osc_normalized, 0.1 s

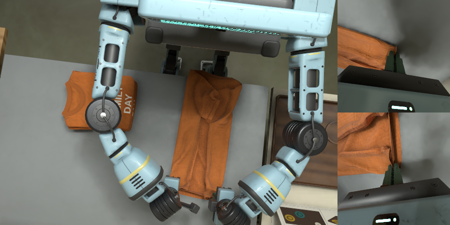R 601 -44 830, -14 12 -98, 99 -1 -15, 4. L 616 105 830, -14 -12 -98, 99 -1 -14, 4. Base. Camera 476 -81 2002, -11 -1 -99, -12 99 0

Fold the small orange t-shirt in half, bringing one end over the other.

[-0.036, 0.001, 0.056, 0.003, -0.022, 0.000, 0.90, -0.036, 0.002, 0.055, -0.005, -0.014, -0.002, 0.90, 0.000, 0.000, 0.000]
